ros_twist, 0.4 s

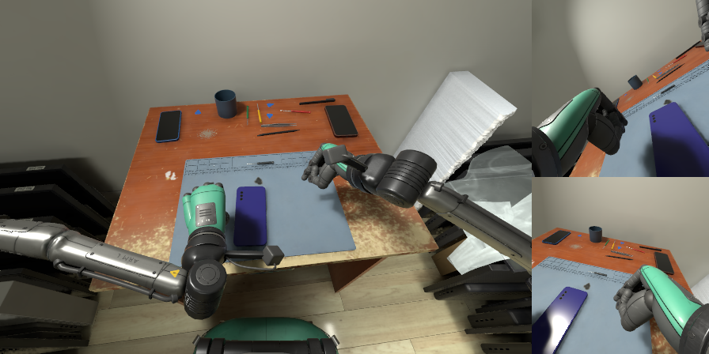R 452 -91 858, 9 47 -88, 100 -4 8, 0, tips 21 44 80, 17 47 124, 6 43 74, -10 40 66, -22 39 60. L 405 105 834, 58 11 -81, -79 -15 -59, 0, tips 21 -43 81, 18 -43 123, 6 -44 74, -10 -40 67, -22 -39 60. Base. Head 0 44. Camera 148 0 1259, 60 0 -80, 0 -100 0

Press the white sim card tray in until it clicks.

right_twist: {linear: {x: -0.002, y: -0.040, z: 0.048}, angular: {x: 0.00, y: 0.00, z: 0.00}}
right_gripper: {position: 0.000}
right_thumb: {thumb_x: 0.000, thumb_y: 0.000, thumb_z: 0.000}
right_index: {index_x: 0.000, index_y: 0.000, index_z: 0.000}
right_middle: {middle_x: 0.000, middle_y: 0.000, middle_z: 0.000}
right_ring: {ring_x: 0.000, ring_y: 0.000, ring_z: 0.000}
right_little: {little_x: 0.000, little_y: 0.000, little_z: 0.000}
left_twist: {linear: {x: 0.002, y: 0.081, z: 0.059}, angular: {x: 0.00, y: 0.00, z: 0.00}}
left_gripper: {position: 0.000}
left_thumb: {thumb_x: 0.000, thumb_y: 0.000, thumb_z: 0.000}
left_index: {index_x: -0.002, index_y: -0.007, index_z: 0.004}
left_middle: {middle_x: 0.000, middle_y: 0.000, middle_z: 0.000}
left_ring: {ring_x: 0.000, ring_y: 0.000, ring_z: 0.000}
left_little: {little_x: 0.000, little_y: 0.000, little_z: 0.000}
cmd_vel: {linear: {x: 0.000, y: 0.000}, angular: {z: 0.000}}
head: {pan: 0.00, tilt: 0.00}
